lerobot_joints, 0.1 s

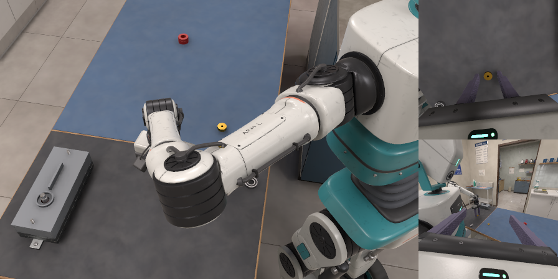R joints 22 47 37 130 -45 89 -5, 275 -197 428, 16 97 -19, 97 -19 -16, 128. L joints 63 111 -91 126 -98 64 149, 231 481 22, 0 0 -100, 73 68 0, 52. Torso joints 401. Base. Camera -312 654 883, 57 -29 -77, -46 -89 0
{"right_j1.pos": 21.9, "right_j2.pos": 47.4, "right_j3.pos": 37.1, "right_j4.pos": 129.8, "right_j5.pos": -44.9, "right_j6.pos": 89.1, "right_j7.pos": -5.0, "right_grip.pos": 100, "left_j1.pos": 63.2, "left_j2.pos": 110.9, "left_j3.pos": -90.7, "left_j4.pos": 125.6, "left_j5.pos": -97.8, "left_j6.pos": 63.5, "left_j7.pos": 149.4, "left_grip.pos": 40, "t1.pos": 400.6, "forward.pos": 0.0, "left.pos": 0.0, "turn_left.pos": 0.0}

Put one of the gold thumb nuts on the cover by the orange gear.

{"right_j1.pos": 21.9, "right_j2.pos": 47.4, "right_j3.pos": 37.1, "right_j4.pos": 129.8, "right_j5.pos": -44.9, "right_j6.pos": 89.1, "right_j7.pos": -5.0, "right_grip.pos": 100, "left_j1.pos": 62.7, "left_j2.pos": 110.2, "left_j3.pos": -91.5, "left_j4.pos": 124.8, "left_j5.pos": -98.0, "left_j6.pos": 62.4, "left_j7.pos": 149.3, "left_grip.pos": 32, "t1.pos": 400.6, "forward.pos": -0.3, "left.pos": 0.0, "turn_left.pos": 0.0}
